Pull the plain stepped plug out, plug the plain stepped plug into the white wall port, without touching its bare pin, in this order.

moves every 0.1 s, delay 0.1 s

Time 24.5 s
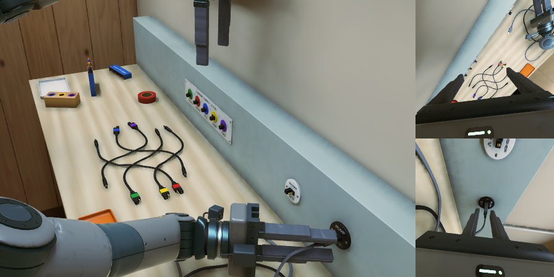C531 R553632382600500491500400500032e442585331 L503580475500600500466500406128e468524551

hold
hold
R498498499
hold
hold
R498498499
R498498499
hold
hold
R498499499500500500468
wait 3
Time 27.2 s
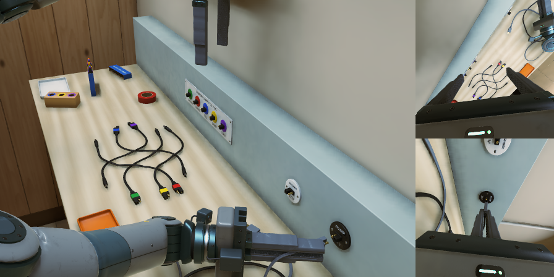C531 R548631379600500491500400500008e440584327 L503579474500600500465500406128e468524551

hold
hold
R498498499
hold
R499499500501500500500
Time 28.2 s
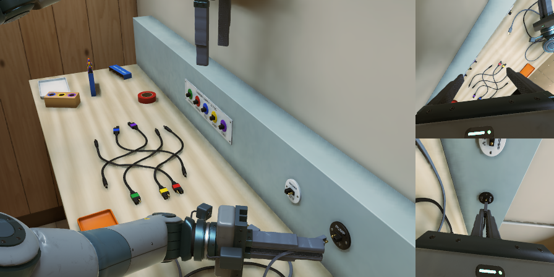C531 R547632380600504491503400491008e439584325 L503580475500600500466500406128e468524551

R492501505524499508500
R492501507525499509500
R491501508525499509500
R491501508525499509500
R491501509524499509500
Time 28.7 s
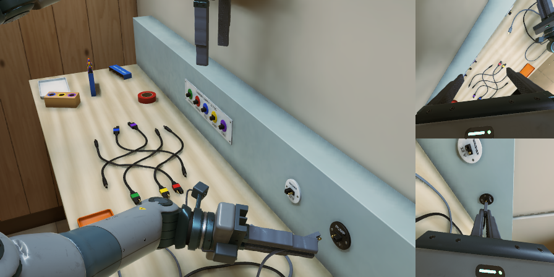C531 R545633382598518495515409461009e436585320 L503580475500600500466500406128e468524551

R492501510524498509500
R492500511524498509500
R491501512525498509500
R491500512525498509500
R491500513525498509500
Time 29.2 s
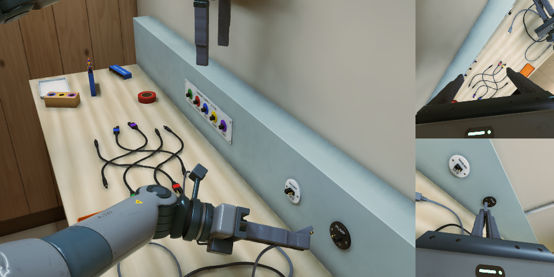C531 R542634386595530505526429434008e433585315 L503580475500600500466500406128e468524551

R491500513524498509500
R491500513524498509500
R491500514524498510500
R491499514525498510500
R491499514525498510500
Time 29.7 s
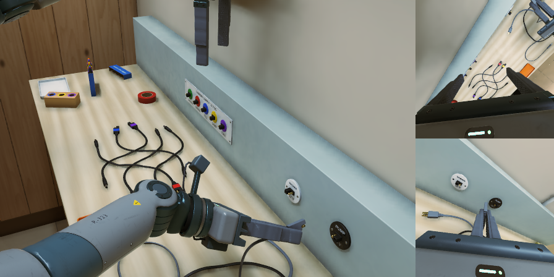C531 R539634391590538518535458416008e430587312 L503580475500600500466500406128e468524551

R491499514524497510500
R492499515524497510500
R492498515524497510500
R492498515524498511500
R492498515524498511500
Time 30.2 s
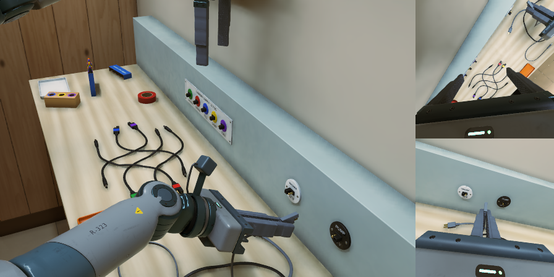C531 R536634397584542534541492409008e427588309 L503580475500600500466500406128e468524551

R492498515524498511500
R492498515524497511500
R492498515524497511500
R493498515524497511500
R494497515523498511500
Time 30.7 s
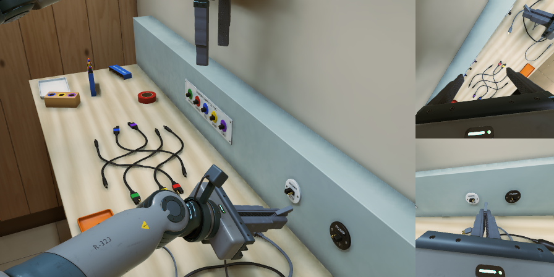C531 R533634403576541550542527414008e425589307 L503580475500600500466500406128e468524551

R494497515523498511500
R494497514523498512500
R494497514523498512500
R495496513524498512500
R495496513524498512500
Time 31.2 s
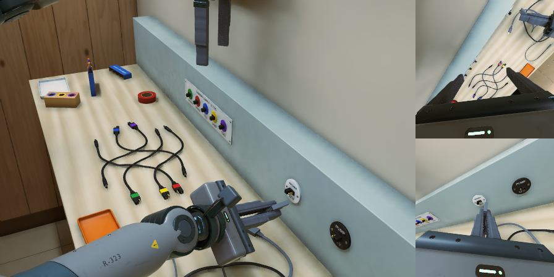C531 R532634409568535564538559428008e426589308 L503580475500600500466500406128e468524551

R496497512523499512500
R496496511523499512500
R497496510523499512500
R497496510523499512500
R498496510523499513500
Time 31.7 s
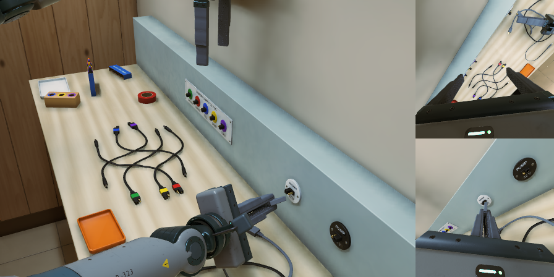C531 R530633414562523575527583451008e428588310 L503580475500600500466500406128e468524551

R498496510523499513500
R499496509523499513500
R499496507522499512500
R500496506521500512500
R501496505519500510500e506506514
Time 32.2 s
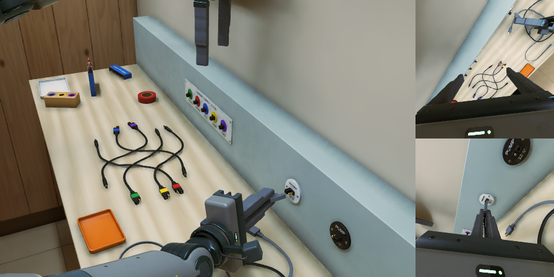C531 R530632418558510581511597480008e431589314 L503580475500600500466500406128e468524551

R501496504516500508500
R500497502511500505500
hold
hold
hold
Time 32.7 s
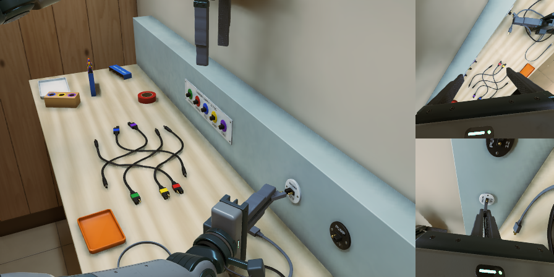C531 R531631419558500582501600499008e432591318 L503580475500600500466500406128e468524551

hold
R501500501
R503501502
R505501503
R506500503
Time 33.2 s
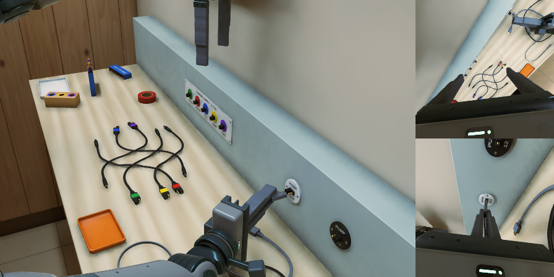C531 R532631419557500582500600500008e432591318 L503580475500600500466500406128e468524551

R506499503
R506499504
R508499504
R509499504 L499499500
R510499505
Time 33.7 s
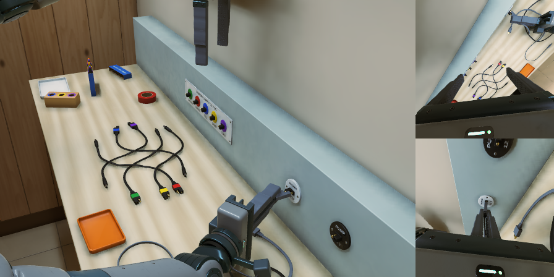C531 R534632420557499582501600500008e434591321 L503579474500600500466500406128e468524551

R511499505
R511499505499501501500
R508499504
R504499502
R501499500
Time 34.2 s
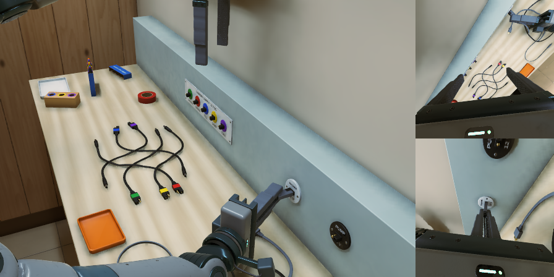C531 R535632421557500582500600500008e435590323 L503579475500600500466500406128e468524551

R498499499
R496499499
R496499499
R496499499
L497498499
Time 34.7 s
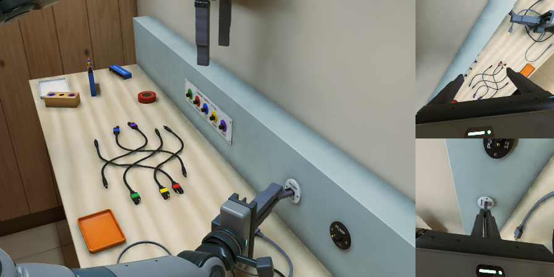C531 R535632421558500582500600500008e434591321 L503580475500600500466500406128e468524552

hold
hold
R498498499
hold
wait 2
R498498499500500500532
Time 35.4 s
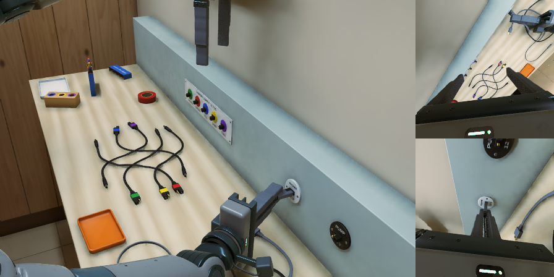C531 R535631421558501582500600500008e434591321 L503580475500600500466500406128e468524552

hold
hold
hold
R498499499 L499499499
R496499495
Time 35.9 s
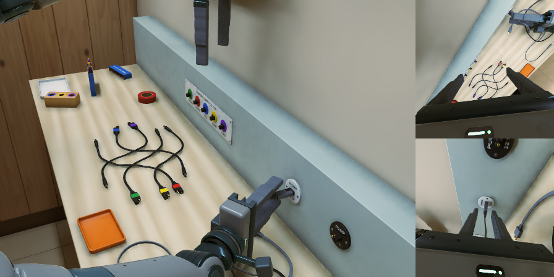C531 R534631421558501582499600499040e434591321 L503579475500600500466500406128e468524552

R493499489
R490499481
R488498475
R485496469
R482494464
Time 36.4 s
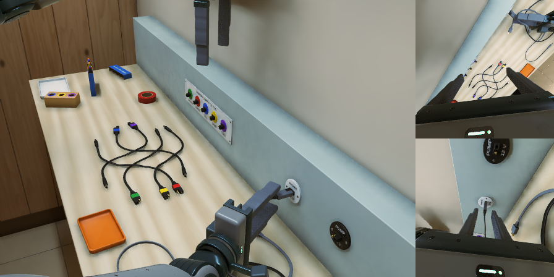C531 R532631415558501582499600499040e432590317 L503580475500600500466500406128e468524551

R478492461e484488469
R475490461e481486467
R473488464e481486468
R474487468
R477487474
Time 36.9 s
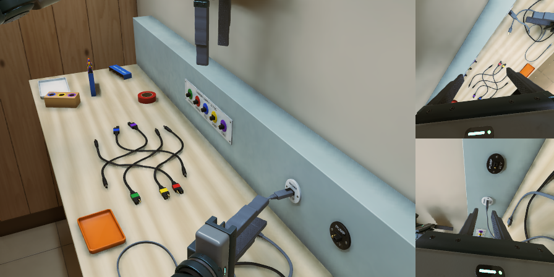C531 R524628401558501581499600499040e424586304 L503579475500600500466500406128e468524552

R480489480
R486492487
R491495493501499499500
hold
hold
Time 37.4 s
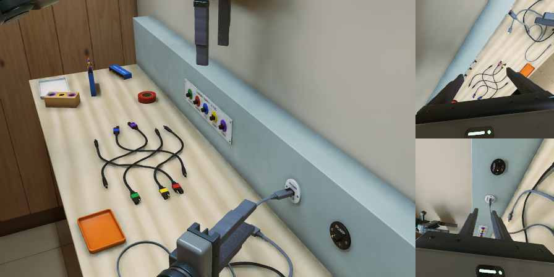C531 R518625394558501582500600500040e418583296 L503579475500600500466500406128e468524552

hold
R499499500500500500500
hold
hold
hold
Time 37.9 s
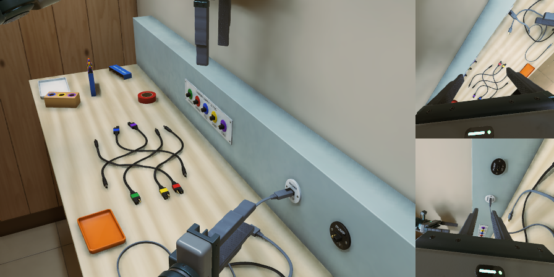C531 R518625394558500582500600500040e418583296 L503579475500600500466500406128e468524552

hold
hold
hold
hold
hold
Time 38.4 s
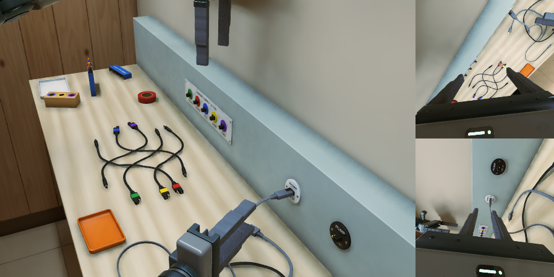C531 R518625394558500582500600500040e418583296 L503580475500600500466500406128e468524551

done
